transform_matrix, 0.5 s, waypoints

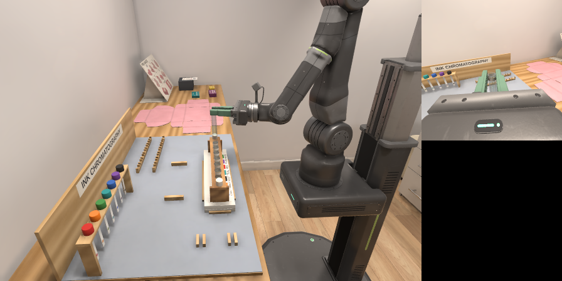R 447 -59 224, 96 -27 -3, -27 -96 1, 18. Base. Camera 479 782 539, -2 -89 -46, -100 3 -3
matrix: 0.028 -0.265 0.964 0.447 -0.002 -0.964 -0.265 -0.059 1.000 0.005 -0.028 0.224; gripper: 0.018
base: 0.000 0.000 0.000

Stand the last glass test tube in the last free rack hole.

matrix: -0.009 -0.264 0.964 0.443 -0.003 -0.965 -0.264 -0.054 1.000 -0.006 0.007 0.180; gripper: 0.000
